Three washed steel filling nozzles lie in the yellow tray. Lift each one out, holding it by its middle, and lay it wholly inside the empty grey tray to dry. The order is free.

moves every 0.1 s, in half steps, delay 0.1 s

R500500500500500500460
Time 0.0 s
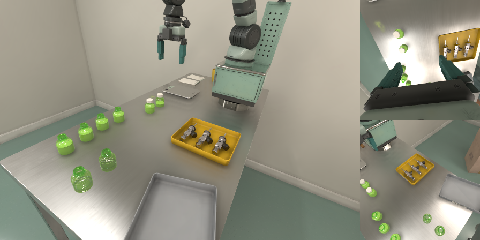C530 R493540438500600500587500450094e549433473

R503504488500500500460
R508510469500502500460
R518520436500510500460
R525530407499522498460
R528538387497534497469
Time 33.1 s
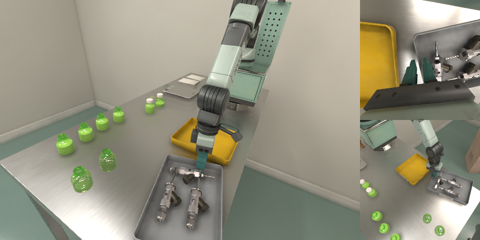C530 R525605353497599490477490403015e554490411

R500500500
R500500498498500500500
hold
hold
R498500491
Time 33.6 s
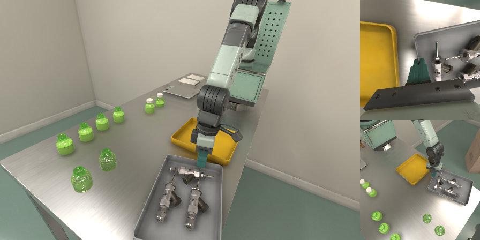C530 R525605353498600492477492403003e554491411

R493500480
R485500461
R480500448
R477500441
R479500443
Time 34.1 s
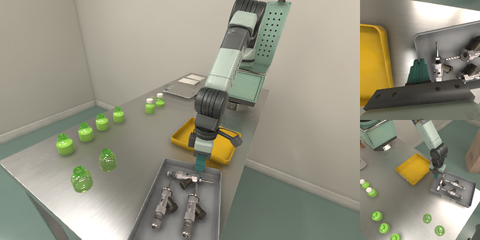C530 R523605347498600493477493403003e553498409

R482500454
R487500470
R492500484
R498500491494500501516
R499500494
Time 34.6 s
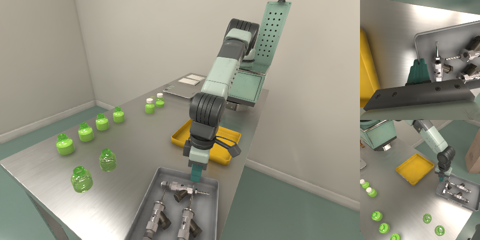C530 R519605338498600493477493403003e551511409

hold
hold
hold
hold
R500478502
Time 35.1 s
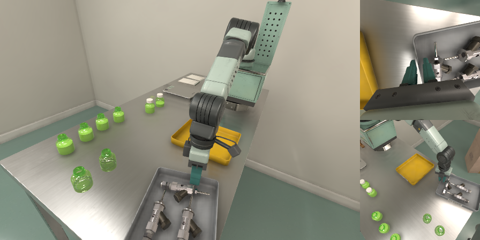C530 R519605337498600491477490403019e551510409

R501454504500498500540
R503422505500498500540
R502402507500500500540
R501392506500502500540
R501402504500500500540
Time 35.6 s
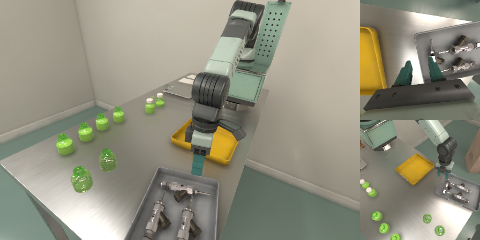C530 R519590338498599490477490403049e553495410

R500424502500500500530
R500450500
R500478500
hold
hold
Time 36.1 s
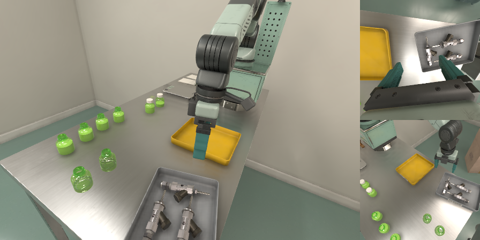C530 R519573339498599490477489403094e554484413

hold
hold
hold
hold
hold
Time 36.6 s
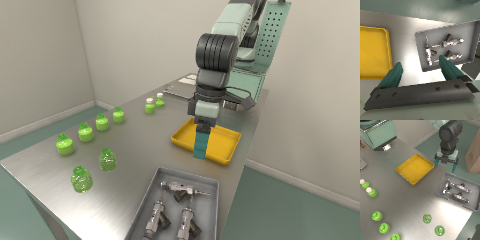C530 R519573339498599490477490403094e554484413

hold
hold
hold
hold
hold
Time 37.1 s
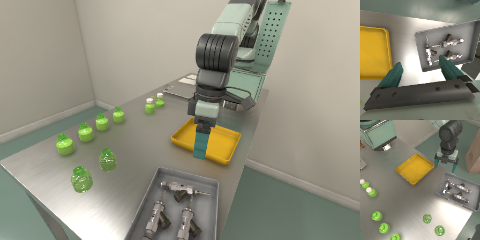C530 R519573339498599490477490403094e554484413

done
